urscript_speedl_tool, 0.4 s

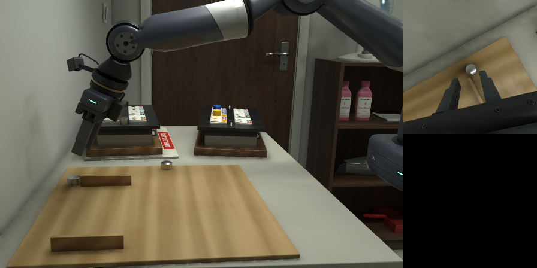R -228 217 790, -40 91 4, 10 0 100, 37. Base. Camera 308, 1 23 97, 100 -2 0

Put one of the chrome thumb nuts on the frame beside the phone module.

speedl(in_tool([-0.011, -0.002, 0.024, 0.00, 0.00, 0.00]), a=5)
rq_move(170)
set_base([0.000, 0.000, 0.000])
